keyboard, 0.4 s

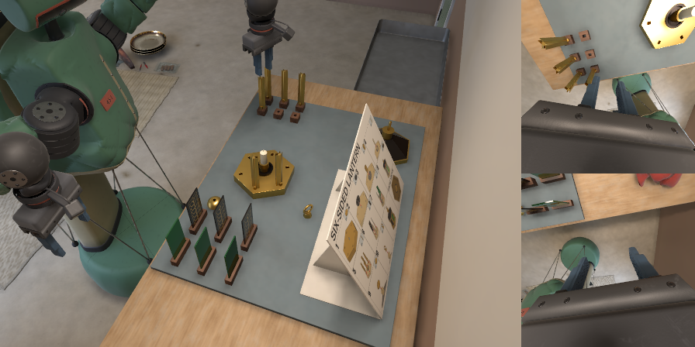R -393 644 423, 0 100 0, -30 0 -96, 72. L -15 674 1007, 0 100 0, -72 0 -69, 30. Base. Camera 918, -3 75 66, 100 3 0

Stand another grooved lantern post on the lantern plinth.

R> a1 L> a9 f36 w66 q22
